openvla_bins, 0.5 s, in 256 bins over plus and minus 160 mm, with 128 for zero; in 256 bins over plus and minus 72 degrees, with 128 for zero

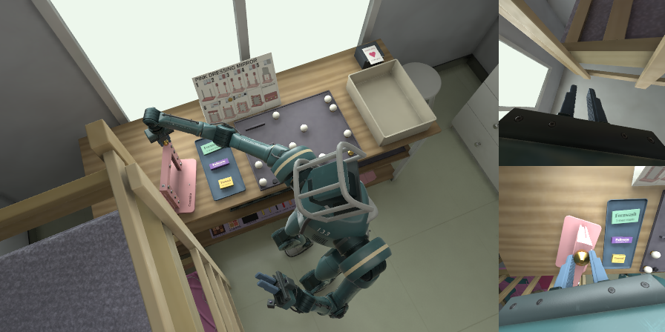R -376 -109 1720, 6 41 91, 86 -49 17, 27. L 35 353 1193, -72 -49 -49, 20 52 -83, 20. Base. Camera 1800, -6 -41 -91

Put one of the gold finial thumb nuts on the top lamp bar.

131 130 128 128 128 128 1 128 128 128 128 128 128 47 128 128 128
